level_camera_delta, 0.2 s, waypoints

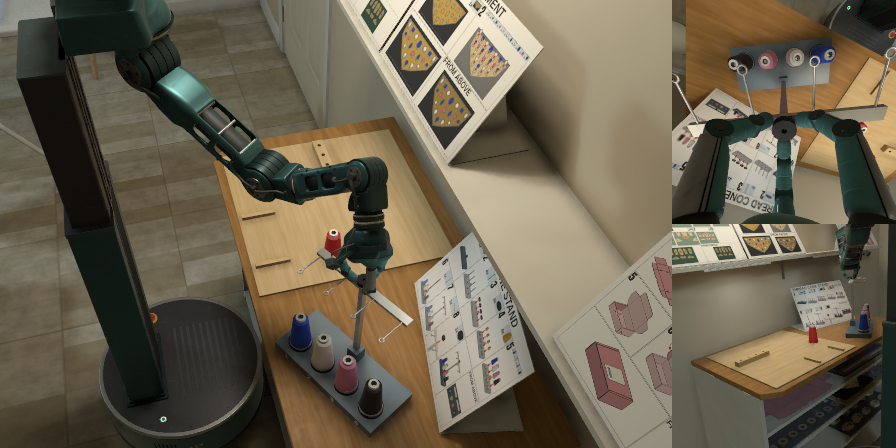R 100 1115 865, 0 100 1, -15 -1 99, 31, tips 0 -24 152, 21 12 152, -21 12 153. Base. Camera 1440, 3 74 67, 100 -4 0

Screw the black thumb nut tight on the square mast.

R499500499499449499496t500502500i498499500m503498500 B500500500
